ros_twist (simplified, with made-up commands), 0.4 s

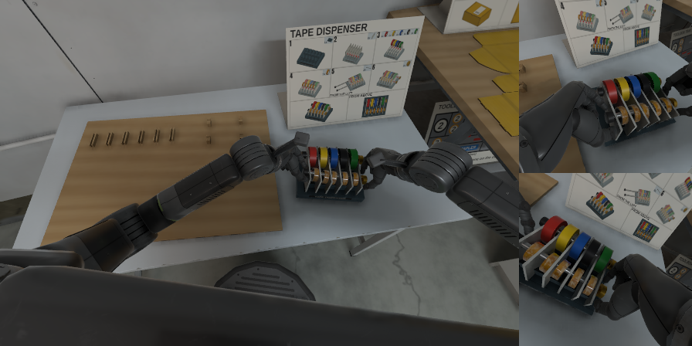R 416 -240 66, -10 13 -99, 99 5 -10, 21, tips 15 22 124, 15 73 125, 6 43 74, -10 40 66, -21 40 59. L 410 -70 79, -12 -62 -78, -98 -5 19, 20, tips 15 -22 124, 15 -72 125, 6 -43 74, -10 -41 65, -21 -39 59. Base. Head 7 58. Camera 77 7 622, 50 7 -87, 12 -99 -1

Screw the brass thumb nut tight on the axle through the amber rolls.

right_twist: {linear: {x: -0.001, y: -0.001, z: 0.000}, angular: {x: 0.00, y: 0.00, z: 0.00}}
right_gripper: {position: 0.019}
right_thumb: {thumb_x: -0.001, thumb_y: 0.003, thumb_z: 0.000}
right_index: {index_x: 0.000, index_y: -0.005, index_z: 0.000}
right_middle: {middle_x: 0.000, middle_y: 0.000, middle_z: 0.000}
right_ring: {ring_x: 0.000, ring_y: 0.000, ring_z: 0.000}
right_little: {little_x: 0.000, little_y: 0.000, little_z: 0.000}
left_twist: {linear: {x: -0.001, y: -0.001, z: 0.006}, angular: {x: -0.12, y: 0.02, z: 0.01}}
left_gripper: {position: 0.018}
left_thumb: {thumb_x: 0.000, thumb_y: -0.005, thumb_z: 0.000}
left_index: {index_x: 0.000, index_y: 0.004, index_z: 0.000}
left_middle: {middle_x: 0.000, middle_y: 0.000, middle_z: 0.000}
left_ring: {ring_x: 0.000, ring_y: 0.000, ring_z: 0.000}
left_little: {little_x: 0.000, little_y: 0.000, little_z: 0.000}
cmd_vel: {linear: {x: 0.000, y: 0.000}, angular: {z: 0.000}}
head: {pan: 0.00, tilt: 0.00}
